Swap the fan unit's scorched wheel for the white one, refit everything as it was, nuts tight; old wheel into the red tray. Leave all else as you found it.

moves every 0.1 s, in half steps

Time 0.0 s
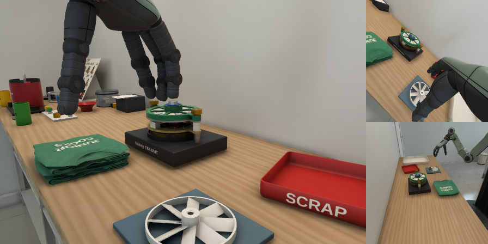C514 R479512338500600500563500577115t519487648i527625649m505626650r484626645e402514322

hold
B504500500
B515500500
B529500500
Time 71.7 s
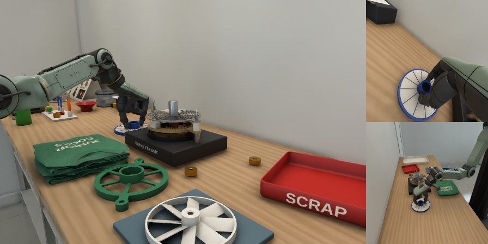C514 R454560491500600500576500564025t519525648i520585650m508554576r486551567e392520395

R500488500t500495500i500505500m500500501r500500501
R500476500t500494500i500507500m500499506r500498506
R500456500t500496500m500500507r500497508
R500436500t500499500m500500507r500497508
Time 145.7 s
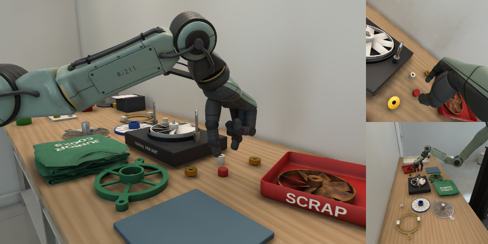C514 R525551392499600500576501565024t520526649i520586650m508552589r487549579e423515361

R499522502
hold
R499500502
hold
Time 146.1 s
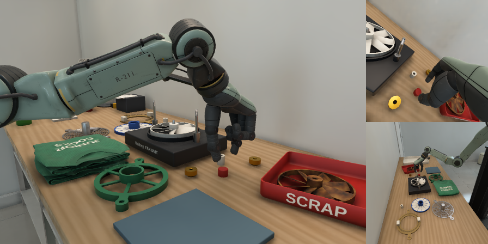C514 R524552392499600500576500565024t520526649i520586650m508552589r487549579e422515362

R500502500t500503499
R496516499t500502499
R494530498t500505499i500497500m500500499r500500499
R494538498t499500500i499500500m500500501r500500501
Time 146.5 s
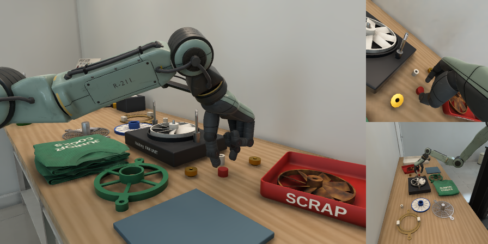C514 R524557392499600500576501565020t520530648i520585650m508552589r487549579e420516361

R496536499t499498500
R497530500t500502500i500497500m499500500r500499500
R500520500t500500501i500499500r500499500
Rr500500499
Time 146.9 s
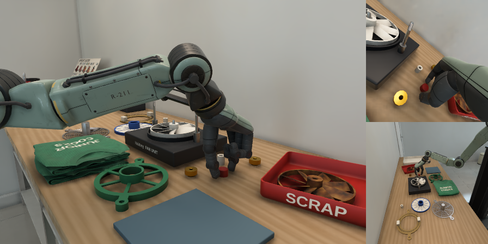C514 R523563391499600500576501565020t519530649i520584650m507552589r487548580e419517361

Rt500504499i500495499m500500499
R500500500t500500499i500499500m500500501r500501500
Rt500499500r500500501
Rt500499501
Rt500503501i500496501
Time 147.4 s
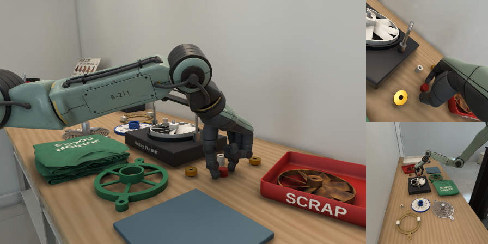C514 R523563391500600500576500565019t519530649i520583650m507552590r487548580e419517361

Rt500505500i500496500
Rt500506500i500495500
Rt500505500i501493500
Rt500504500
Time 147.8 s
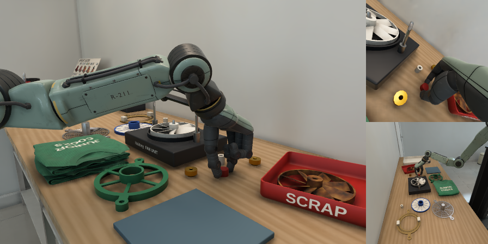C514 R523563391500600500576500565010t520536649i521578651m507552590r487548580e419517361

Rt500505500i501494500
Rt500502499i500496499
Rt501506498i501493498m500500498r500500498
Rt501509497i501490497m501500496r500500496
R500498500
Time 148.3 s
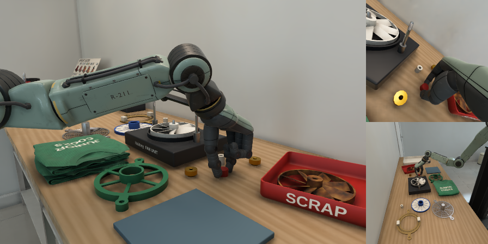C514 R523563391500600500576500565008t520537649i521575650m508552588r487548578e419517361

R500484500i501490497m500500496r500500496
R500464500t501509498m500500496r500500497
R500438500m500500496r500500497
R500416500m500500496r500501497
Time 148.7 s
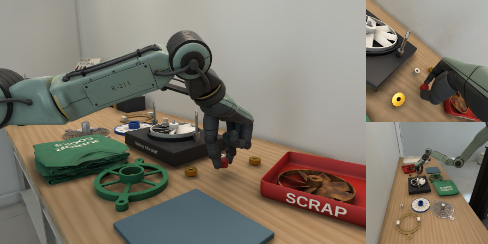C514 R523557391500600500576500565008t520537649i521575650m508552583r487548574e420516361

R500402500500500500500
R500396503m500500496r500501497
R493398512
R485404526m500500497r500501497
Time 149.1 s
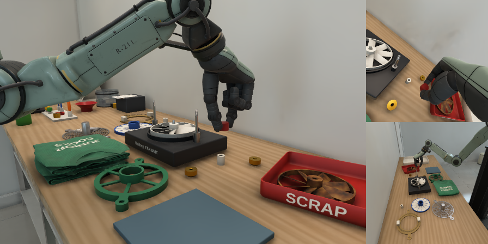C514 R523533392501600500576500564008t520537649i521575650m508553578r487550570e425513362

R472426549m500501498
R460448573
R452474587m500501499r500502499
R448492592
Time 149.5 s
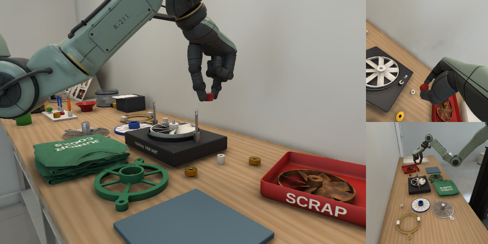C514 R514521407500600500577500564008t520537649i521575650m508554576r487551568e425513369

R448498589
R448500589
R447500590
R448504589
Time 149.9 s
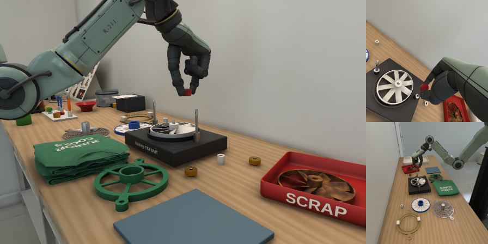C514 R502521426500600500577500564008t520537649i521575650m508554576r487552568e418515377

R455522579
R465544564
R480562535
R494572508
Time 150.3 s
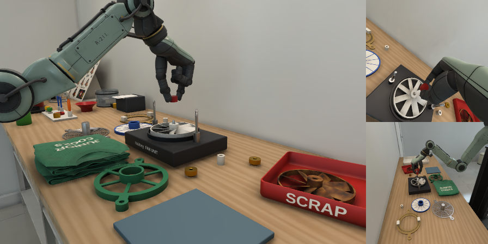C514 R493529440500600499576501564008t520537649i521575650m508554576r487552568e411518381

R500558497
R500534497
R501514498
hold
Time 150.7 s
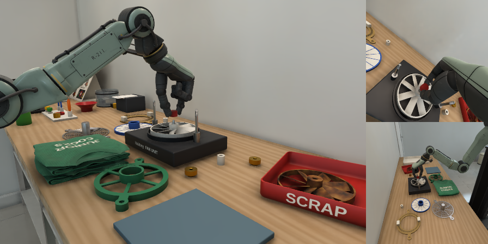C514 R493538440500600500576500565008t520537649i521575650m508554576r487552568e407520379

R500500500
hold
R500502500
R500506500
R500512500
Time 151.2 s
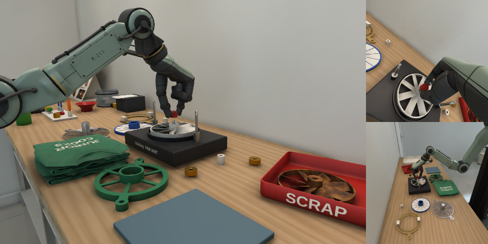C514 R493539440500600500576500565008t520537649i521575650m508554576r487552568e407520378

R500516500
R500518500
R500516500
R500514500
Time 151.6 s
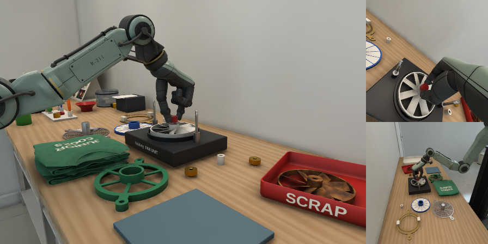C514 R493543440500600500576500565008t520537649i521575650m508554576r487552568e406521378

R500508500
hold
R500502500
hold
Rt501507498i501494498
Rt500502500i500498500
R500504500t500499500i500501500
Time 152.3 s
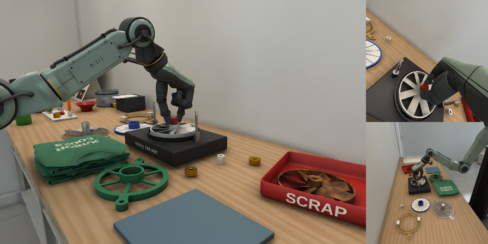C514 R493544440500600500576500565009t520536649i521575650m508554576r487552568e405521377

R500502500
Rt500499500i500501500
Rt500499500i500501500
Rt500497500i499503500
Rt500496500i499505500m500499503r500498503
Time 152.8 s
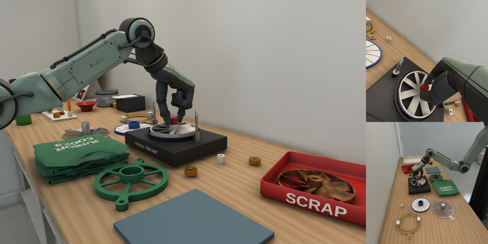C514 R493544440500600500576500565012t519534649i521577650m508554576r487552568e405521377

R500498500m500497505r500497507
R500490500i500502500m500499508r500497508
R500480500m500500505r500498507
R500476500m500500503r500499505
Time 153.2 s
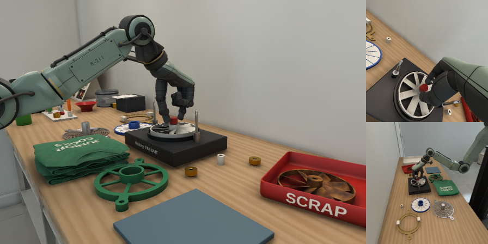C514 R493542440500600500576500565017t519531649i520581650m508552583r487549576e406521378

R502476501m500500503
R500486500r500500502
Rm500500503
R500500500m499500503
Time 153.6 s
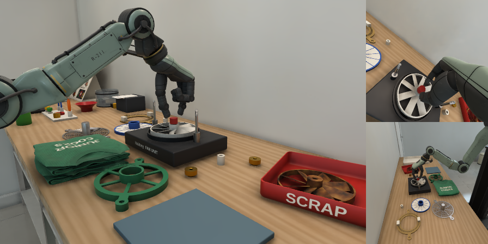C514 R493539440500600500576500565016t519531649i520581650m508551587r487548579e407520378

hold
Rt500503500i500497500m500501502
Rt500506500i500494500
Rm500501501
Rt500505500i501494500
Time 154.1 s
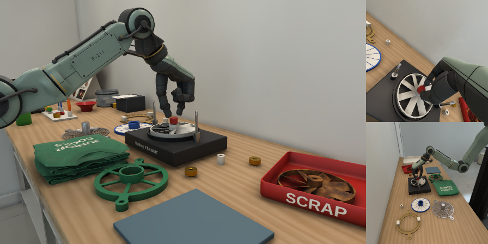C514 R493539440500600500576500565009t519536649i521576650m508552589r487548579e407520378

Rt500505500i501494500
Rt500505500i501494500
Rt500505500i500494500
Rt500505500i500494500
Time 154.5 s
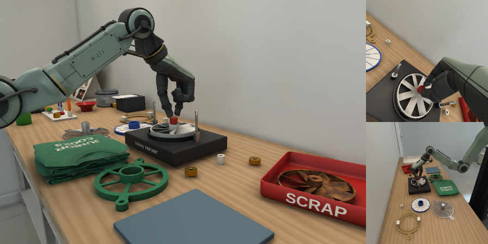C514 R493539440500600500576500565000t519542649i521569651m508553589r487548579e407520378

Rt500505500i501494500
Rt500505500i501494500
R502500501t500505500
R508504506t500502499i500496499
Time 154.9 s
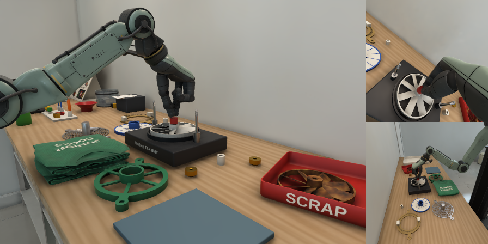C514 R494539440500600500576500565000t520547649i522563650m508553589r487548579e407520379

R513510510t500507498i501493498m500500498r500500499
R508516506t500505499i500497499r500501498
R502522501t501509498i501494498m500500497r500501497
R500526500t501510497i501492497m500500496r500500497
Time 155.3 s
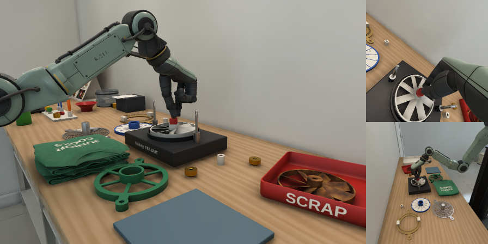C514 R495540441500600500576500565000t519548649i522562650m508553587r487549577e408519379

R500528500499500502500t501506498i501496499r500500497
R500532500t500501499i500502500m500500499r500500499
R500536500t500504499i501500500m500500502r500500502
R500540500t501513496i502490496m501500500r500501500
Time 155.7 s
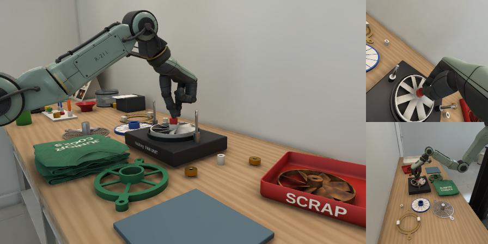C514 R495540441500600500576500565000t519547649i523562650m508553586r487549576e409519379

R500542500t501512496m500500497r500501497
R500544500t501505498i500498499
Rm500500499r500500499
Rt501507497i501497498
Rt501511496i502493497m500500499r500500499
Rt501514495i502491496m500500497r500501497
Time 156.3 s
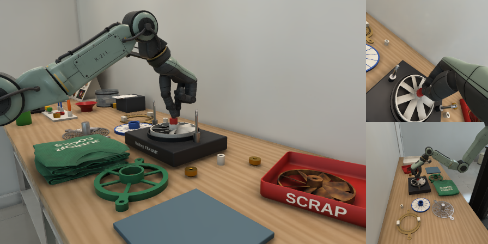C514 R495540441500600500576500565000t519547648i524560650m508553583r487550574e409519380

R500536500t502513495i502492496
R500516500t500495501i499509502m500500501r500499501
R500486500t499464503i496540504m500500506r500498506
R500444500t499446501i498553502m500500509r500499507
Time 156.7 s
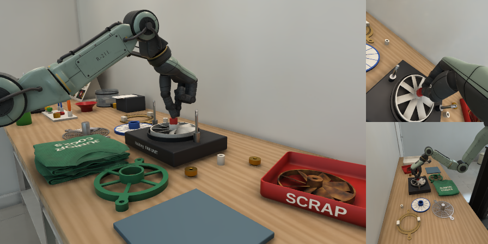C514 R495539441499600499576501565002t518539649i524568652m508552583r487549573e409519380

R496408505t500454499i496550499r500499506
R483414528t501476497i498530496
R474442556t501493499i498514497
R465472580t501499500
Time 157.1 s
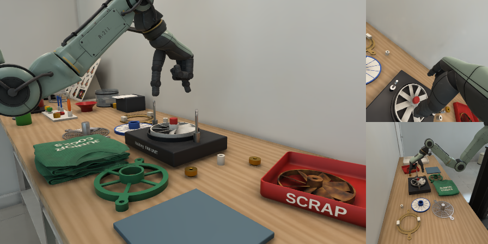C514 R492522447500600500576500564072t519494648i521616651m508553589r487548579e414515386

R458494595t500501500i499501499
R454500596i499500499
R453500595t500501500
R456500595t501501500
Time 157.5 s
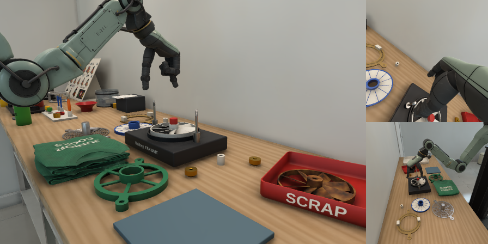C514 R482521468500600499577501564069t519495648i520612652m508553589r487548579e411512397

R457500596i500504498
R456500595i500504498
R456500595t500501500i499504498
R454500594i500504498
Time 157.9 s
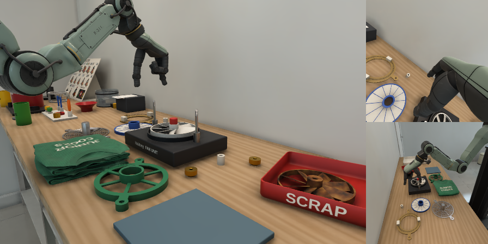C514 R471521490499600499576501564067t519496648i520611652m508553589r487548579e408508408

R456500595i500505498
R456500595i500505498
R456500595i500505498
R456500595i500505498
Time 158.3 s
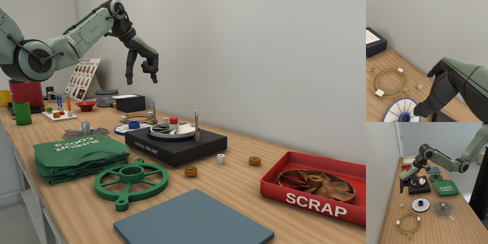C514 R462521508499600499576501564066t519497648i520610652m508553589r487548579e404500420

R456504595i500505498
R458522589i500505498
R464544578i499505498
R475572554i499505498
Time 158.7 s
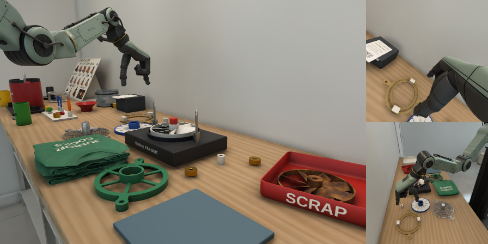C514 R451526530499600499576501564066t519497648i520610652m508553589r487548579e400491431

R486592530i500505498
R496600512i500505498
R502594501i500505498
R502572497i500505498
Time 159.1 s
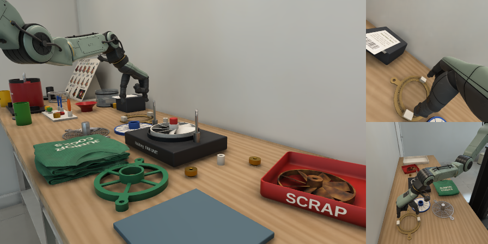C514 R449544535499600499576501565066t519497648i520610652m508553589r487548579e398491432

R502546497i500505498
R502522497i500506498
R502506497501500498500i500506498
R501500498i500505498
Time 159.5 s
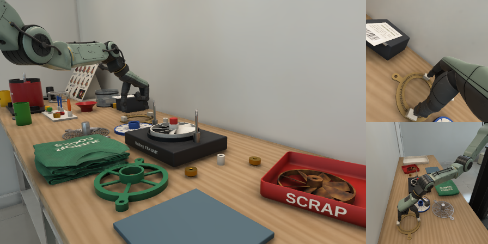C514 R449553534500600500576500565066t519497648i520610652m508553589r487548579e398492431

Ri500505498
Ri500505498
Ri500507497
Rt500498500i500511496m500500501
Rt500487498i501522492m499507517r499501509
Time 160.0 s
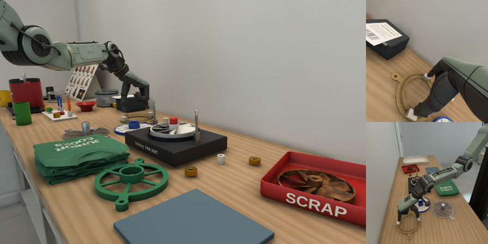C514 R449553534500600500576500565067t519496648i520612652m508553590r487548579e398492431

Rt500474490i504530485m497537541r498514535
Rt500467481i506538477m497576540r496560554
Rt500473480i506525481m498593517r498592537
Rt500485488i504514487r499589506
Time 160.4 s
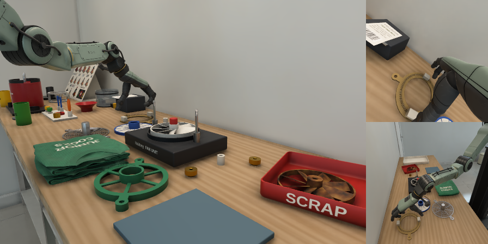C514 R449553534500600500576500565115t519466635i525651631m505624636r483602636e398492431

Rt501491492r501546491
Rt500498497m501509496r501520491
Ri500499501m501502500r500506498
R500510500t500504502i500496505m500497504r500500502
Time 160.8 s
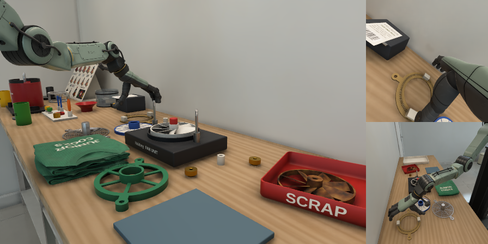C514 R449553534500600500576500565115t519457627i527655627m505655627r484653625e398492431

R502526501t500505503i500495505m500495505
R502536501t500505503i500495504m500495504r500497503
R502538501t500501500i500498501m500499500
R500532500t500503502i500496502m500498500
